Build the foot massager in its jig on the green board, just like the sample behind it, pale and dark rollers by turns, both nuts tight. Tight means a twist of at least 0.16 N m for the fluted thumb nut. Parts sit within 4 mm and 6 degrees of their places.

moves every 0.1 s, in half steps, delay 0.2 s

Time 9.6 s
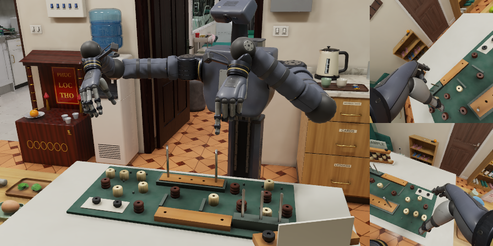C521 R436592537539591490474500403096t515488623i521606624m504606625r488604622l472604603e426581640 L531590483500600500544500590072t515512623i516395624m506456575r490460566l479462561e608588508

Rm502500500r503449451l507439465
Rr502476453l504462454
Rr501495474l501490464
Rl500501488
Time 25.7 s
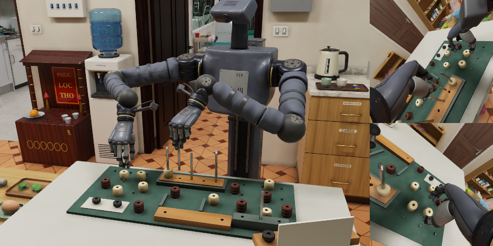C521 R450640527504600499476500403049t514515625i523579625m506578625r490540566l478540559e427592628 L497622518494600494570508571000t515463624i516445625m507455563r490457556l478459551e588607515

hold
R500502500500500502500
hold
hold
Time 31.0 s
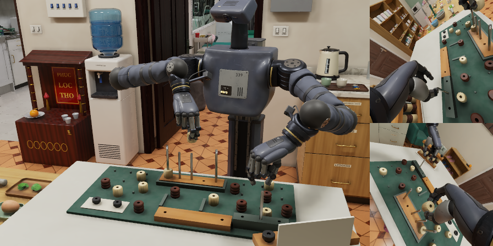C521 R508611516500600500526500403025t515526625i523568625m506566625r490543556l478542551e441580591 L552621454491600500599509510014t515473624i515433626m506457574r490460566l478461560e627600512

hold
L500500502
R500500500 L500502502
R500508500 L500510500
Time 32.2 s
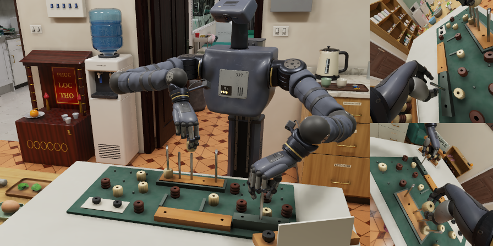C521 R507620516500600500526500403025t515526625i523568625m506566625r490543556l478542551e441586592 L553632453492600499599508509011t516472624i515435626m506457574r490460566l478461560e628605513

R500510502 Lt499496500i500506500
R500512502 L500500500t500496500i501506500
R500510500 Lt500496500i501506500
R500506500 Lt500496500i501506500
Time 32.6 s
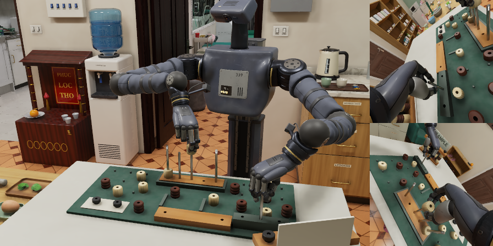C521 R507622516501600500526500403025t515526625i523568625m506566625r490543556l478542551e441587592 L553633453492600499599508509002t515466624i516442626m506456574r490460566l478461560e628605513

Lt500499500i500504499
Lt501495498i501506497m500500499r500500499l501500499
L500500500t501490497i501510496m500500497r500500497l501499497
Lt501487496i502511496
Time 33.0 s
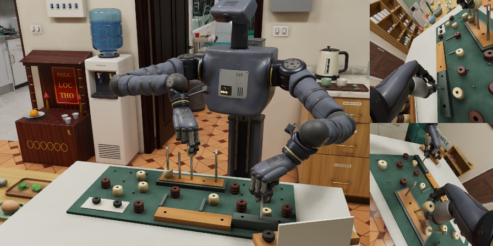C521 R507623516500600500526500403025t515526625i523568625m506566625r490543556l478542551e441587592 L553633453492600499599508509000t515465625i516446626m506456574r490460566l478461560e628605513

Rt499511497m500495499 Lt501488496m500500497r500500497l501499497
Li502512495m500500497r500500497l501500498
Lm500500497l500500498
R500506500 Li502512496m500500497r500500497l500500498
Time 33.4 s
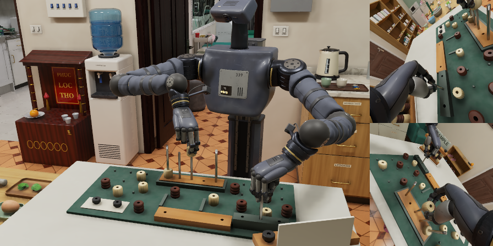C521 R507623516500600500526500403025t515526624i523568625m506566626r490543556l478542551e441587592 L553633453492600499599508509000t515463624i516446626m506456571r490460563l479460556e628605513

R500516500
R500532500 Lm500500497r500499497l500499498
R500548500e499514504
R500558500e499522506 Lm500500497r500499498l500499498
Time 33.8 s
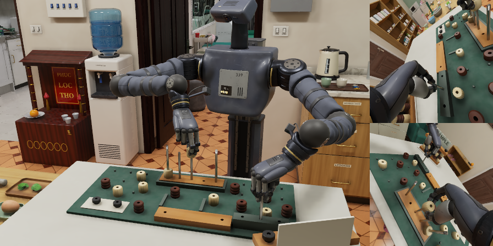C521 R507626516500600500526500403025t514527624i523568625m506566626r490543556l478542551e441589593 L553633453492600499599508509000t515464624i516446626m506456567r490460560l479460554e628605513

R500566502t502511498i500494499m500494498
R500564502 Lm500499498r500499498l500499498
R500552502
R500536500
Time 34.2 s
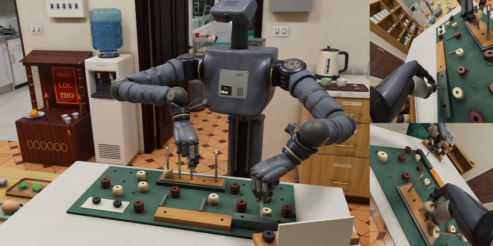C521 R507639516500600500526500403025t515527624i524568625m506566626r490543556l478542551e441595594 L553633453492600499599508509000t515464624i516446626m506456564r490459557l478459552e628605513

R500522500 Lm500500499r499498499
R500512500t500506499i499497499m500497499 L500490500
Rt499500500i499500500m500499500 L500474500
Rt500499500i500502500m500502500 L498452502500498500500
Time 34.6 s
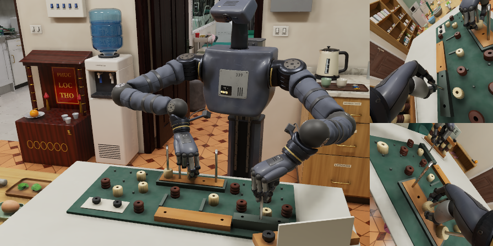C521 R507646516500600500526500403025t515526625i524567625m506566626r490543556l478542551e441599595 L553633453492600499599508509000t515464624i516446626m506455563r490457556l478458551e628605513

Rt500498500i500503500m500503500 L497430507502494500500e504466491
Rt500497500i501504500m500504500 L488420523502490500500
R500496502t500493500i500507500m500508500r500499502l500499501 L473422550500484500500
R500482502i500507500r500498504l500500503 L459440573500480500500
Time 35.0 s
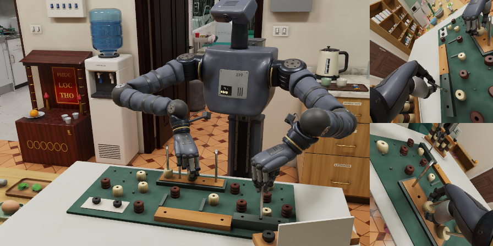C521 R507646516500600500526500403030t515524625i524570625m506568626r490543556l478542551e441599595 L552621454492600499599508513000t515464624i516446626m506455563r490457555l478458551e628599512

R500462500t500493500i500506500m500507500r500499503l500499503 L449462587500478500500
R498440498500498502500i500503500r500499506l501498505 L445484594500478500500
R497420496500494502500l501498504e495452493 L445496596500480500500
R491406487500490500500r500500504l500500503e495444493 L445504596502480500500
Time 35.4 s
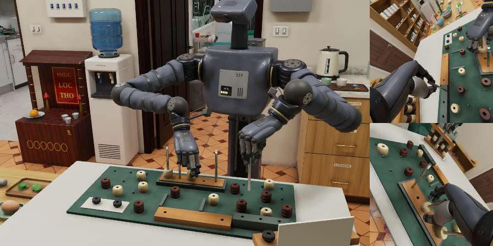C521 R507641516500600500526500403046t515517625i524578625m506577626r490542559l478541554e441595594 L543610470492600497596508527000t515464624i516446626m506455563r490457555l478458551e631599512

R481404473500490500500r500500502l500500502 L445508596502480502500
R467436455500490500500r500500502 L443514596502480502500
R455490437500490500500l501500501 L443518594500478500500
R453542434500490500500l501500501 L446522590500480500500
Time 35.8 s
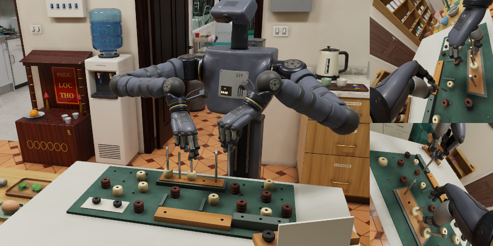C521 R504621511500600499533500405048t515515625i524578625m506578626r490541564l478539558e441585592 L531611491492600496591509541000t515464624i516446626m506455563r490457555l478458551e626601512

R459576443500490500500r500499501 L452526580502482500500
R470584461500492500500l500500501 L465530562502484500500
R484576481500494500500 L478530537500490500500
R497558493498496500500e504524501 L491524518500494500500
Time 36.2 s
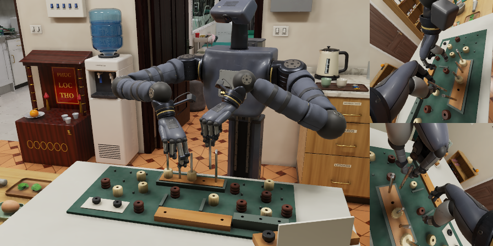C521 R495631498500600500540500408048t515515625i524578625m506578626r490540566l479539559e444592588 L520616510493600496584508554000t515464624i516446626m506455563r490457555l478458551e615605511

R500538498498496500500 L497518507
R500520500 L500510502
R500510500
Lt503489496
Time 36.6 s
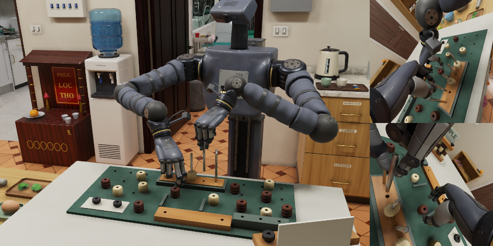C521 R494642497500600500543500410048t515515625i524578625m506578626r490540566l479539560e445596589 L518621513493600495581508558000t515464624i516446626m506455563r490457555l478458551e613607512

hold
hold
R500512502 L500510498
R498524502 L498522498
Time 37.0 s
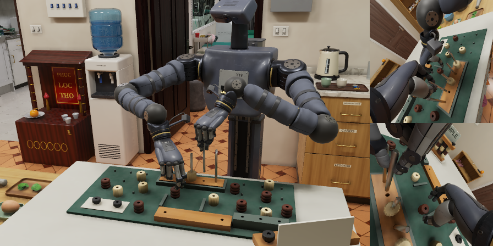C521 R494643497500600500543500410048t515515625i524578625m506578626r490540566l479539560e445596588 L518621513493600495581508557000t516464624i516446626m506455563r490457555l478458551e613607512

R498532500 L498528498
R500530500t500505500i500496500m500495500 L498528498
R502522500t500506500i500495500m500494500 L498522498
R500514500i500495500m500494500 L500512500
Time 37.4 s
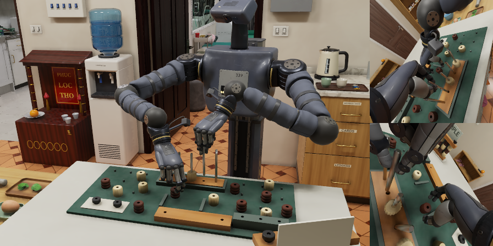C521 R493648497500600500543500410048t515515625i524578625m506578626r490540566l479539560e446599589 L517626513493600495581508557000t516464624i516446626m506455563r490457555l478458551e614610513

Rt500506499i500495500m500494499 L500510502
Rt500505499i500495500m500494499 L500512502t501489497
Rt500505500i500495500m500494500 L500510500
Ri500495500m500495500
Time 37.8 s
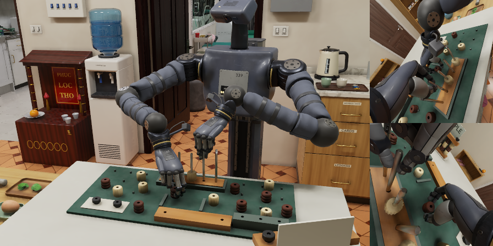C521 R494651497500600500543500410034t515522624i524572625m506570625r490540566l479539560e446600589 L517629513493600495581508557000t516464624i516446626m506455563r490457555l478458551e615611514

Rt500499500i500495500m500501500
Ri500495500m500501500
Rt500503500i500499500m500498500
Rt501509499i499499499m500495499r500500499l500500499
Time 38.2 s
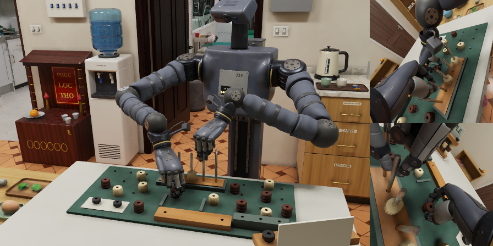C521 R494650497500600500543500410028t515523625i524566626m506567626r490540566l479539560e446600589 L517630512493600495581508557000t516464624i516446626m506455563r490457555l478458551e615612514

Rt501511498i499498499r500500497l500500497
Rt501508498
Rt500508498i500496499m500495498r500500497
Rt500508498r500500497l501501498 L500504502
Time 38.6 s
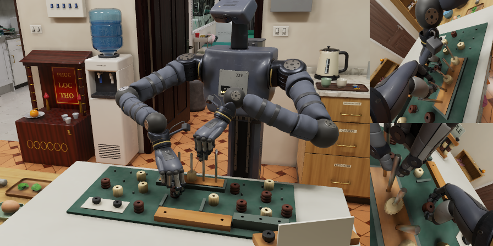C521 R493650497500600500543500410026t515525625i524566625m506566626r490540564l478539558e446600589 L517630512493600495581508557000t516464624i516446626m506455563r490457555l478458551e615612514

Rt500509498i499495499l501501498 L503510504
Rr500500497l501501498 L503510504
Rr500500497l500501498 L502508502t500491498i501509497
Rt500510498l500500498 Lt500497499i500503499
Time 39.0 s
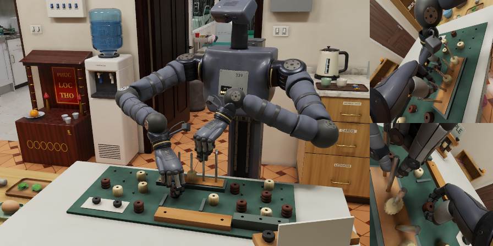C521 R493650497500600500543500410026t515525624i524566625m507566625r490540561l479540555e446600589 L517631513493600495581508557000t516464624i516446626m506455563r490457555l478458551e616612514

Rr500501497l500500498 L500504500t500501500i500499500
Rl500501498 Lt501502500i500498500
Rm500495498l500501498 L500500502t501503500i500497500
Rt501511498r500501499 L500496502t500504500i499496500e501488496
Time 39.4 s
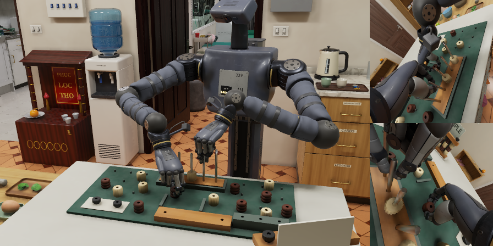C521 R493650497500600500543500410026t515525624i524566625m507566625r490540558l479541553e446600589 L517633513493600495581508557000t515466625i516445626m506455563r490457555l478458551e616613514

L500490500t500508500i499489500m500501505r500502504l500502504e499488496
Rm499494498r499502499 L502476500t499505500i499491500m500501504l500501503
R500498500i500495498 L502458500m500501508r500502507l501502506
R500486502 L504436497500498498500r500500504l501501502
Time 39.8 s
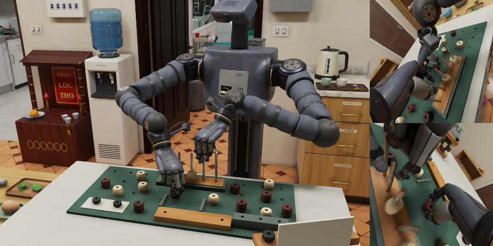C521 R493650497500600500543500410025t515526625i524566626m507566625r490542556l478542551e446600589 L517631513493600495581508557010t516472625i516438626m506456565r490458558l478459552e616611514

R503470504500502500500t500512497m500494498 L509426492502494498500t500499500m500499504r500500502l500500502
R516454511500504500500i499495499 L530436476504490497500m500500502r500500502l500500502
R532442520500506500500 L555460457503488495500m500500502
R541430525500508502500 L569494444503486493500m500500502r500500502
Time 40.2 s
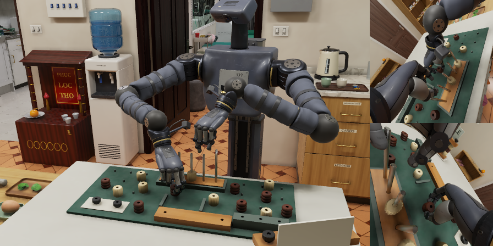C521 R494646497500600500542500409025t515526624i524565625m506566625r490543556l478542551e445598589 L519618512494600496580507560013t515472625i515434626m506456571r490459562l478460556e614604511

R544422528500510502500e497458493 L569522444505488495500m500500502r500500502l501500502
R542418529502510500500e497450493 L553542457505490495500
R540418527502508500500 L534548473503490495500
R540420529502508500500 L516544487502492498500r500501501
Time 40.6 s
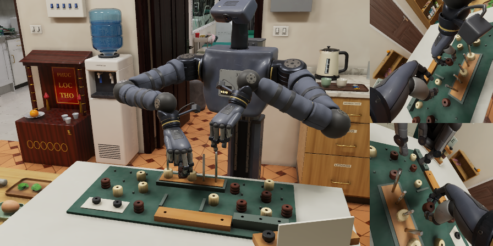C521 R503631503499600499536500407025t515526624i524566625m506566625r490543556l478542551e444589588 L533618500498600499574502567012t515472625i515434626m506457574r490459565l478461559e627604513

R542422529500508500500 L505532495
R544430528500508500500 L502518500500498498500
R544446528502508500500
R533476522 L500500500
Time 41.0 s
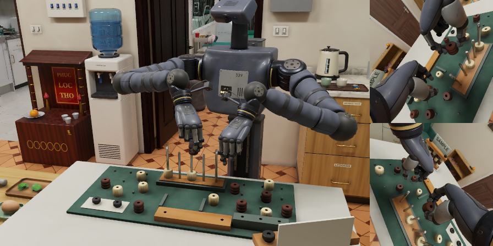C521 R511614509499600500530500405025t515526624i524566625m506566625r490543556l478542551e446580585 L537626498500600500571500571012t515472625i515434626m506457574r490460566l479461559e630607514

R519502515500502500500
R509514506500502500500
R502512502
R500506500
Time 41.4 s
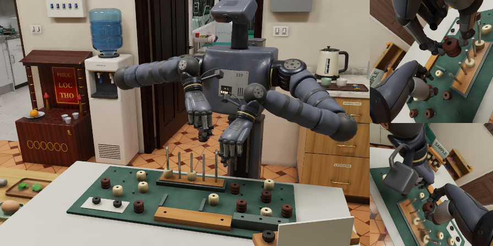C521 R518610513500600500527500404025t515526624i524566625m506566625r490543556l478542551e447579583 L537627498500600500571500571012t515472625i515434626m506457574r490460566l479461559e629607514

hold
hold
Lt500501500i500498500m500500501
Lt499510501i500488501m499499509
Lt499524502i502475502m498486535
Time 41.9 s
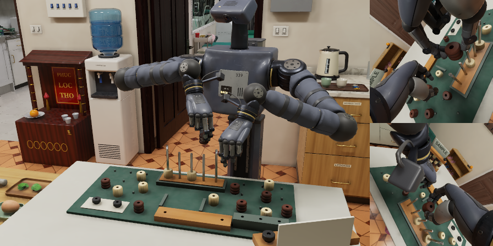C521 R518611513500600500526500404025t515526624i524566625m506566625r490543556l478542551e447579583 L537627498501600500571500571012t515472625i515434626m506457574r490460566l479461559e629607514

Lt500531500i506468499m498464547
Lt501530497i506475497m499442538
Lt501519496i506485496m502456517
Lm502471502
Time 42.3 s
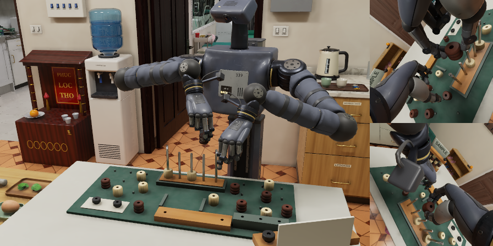C521 R518611513500600500526500404025t515526624i524566625m506566625r490543556l478542551e447579583 L537627498501600500571500571074t515502625i520403627m504423623r490460566l479461559e629607514

Lt500504499m502488499
hold
hold
hold
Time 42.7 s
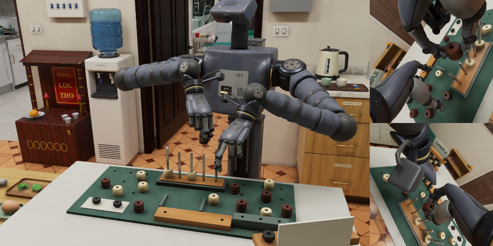C521 R518611513500600500526500404025t515526624i524566625m506566625r490543556l478542551e447579583 L537627498501600500571500571096t515513623i523398626m507394625r490460566l479461559e629607514

hold
Li501496499
hold
Lt500499500i501499499m500502500
R500506500 L511500502503502504500t500491501i500509500m500510500
R500514500 L529504505505506507500t500486501i500512500m500513500e547496513
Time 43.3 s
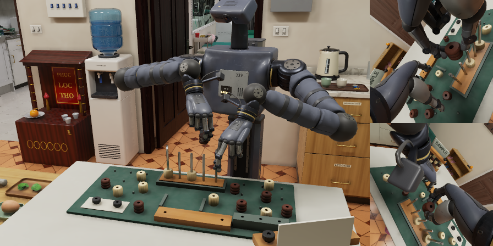C521 R518611513500600500526500404025t515526624i524566625m506566625r490543556l478542551e447579583 L537627498501600500571500571096t515512623i524396625m507394625r490460566l479461559e629607514

R502524500 L550512507512512510500t500485501m500513500
R502530500 L569520509517518513500t500487500i500510499m500513500
R500532500 L578526512519520517500t500486500i500513500m500512500
R500528500 L580530511521522516500t500493500i500512500m500512500
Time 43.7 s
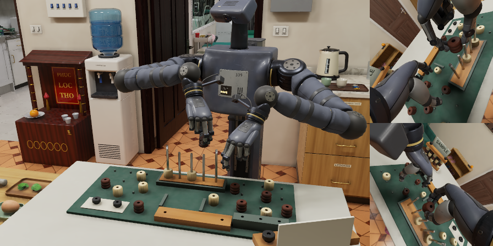C521 R518615513500600500526500404025t515526624i524566625m506566625r490543556l478542551e447582584 L546629500494600508576499564071t515496624i524409625m507410625r490460566l479461559e644606520

R500522502 L581534511521522516500t500494500i500506500m500505500
R500514500 L581536511523522514500t500496500i500503500m500504500
R500508500 L571536509521518512500m500501500r500500499
R500510500 L554532506518516511500m500502500r501500500
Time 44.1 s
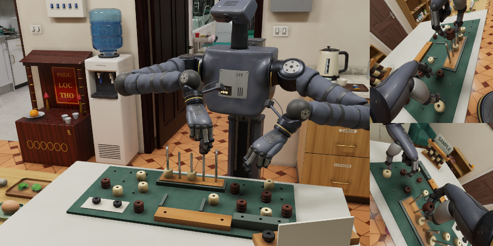C521 R518620513500600500526500404025t515526624i524566625m506566625r490543556l478542551e447585584 L563636503485596525586500551051t515486624i524421625m507420625r490460566l479461559e665602533

R498512500 L535526503513512506500t500497500i500502500m500502500
R498512500 L517522503509508502500t500500501i500500501m500501500
R498508500 L504514501t500501500r499500500
Lt500501500i500499500m500499500r499500500
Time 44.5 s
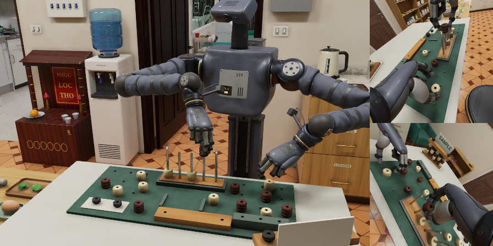C521 R518623513500600500526500404025t515526624i524566625m506566625r490543556l478542551e447586584 L572642504483592536590500543046t515484624i524423625m507422625r491460566l479461559e670600538

L500500502500500500500
hold
hold
R500506500t500514496i499493498m500492497 L500508500
